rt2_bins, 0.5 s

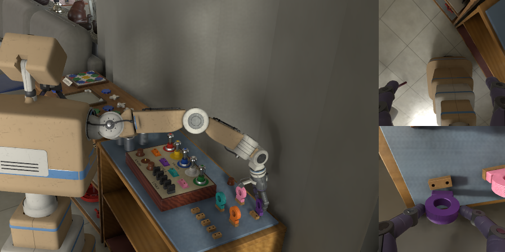R 83 -854 74, 7 -21 -97, 95 32 0, 49, tips 0 -32 146, 0 33 146. L 404 70 255, 0 0 -100, 0 -100 0, 126, tips 0 75 146, 0 -74 147. Base. Camera -1255 -582 1079, 89 2 -46, 5 -100 6

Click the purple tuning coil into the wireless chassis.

0 128 128 132 128 128 128 200 128 155 117 128 91 111 128 128 128 128 128 128 0 128 128 128 128 128 128 128 128 128
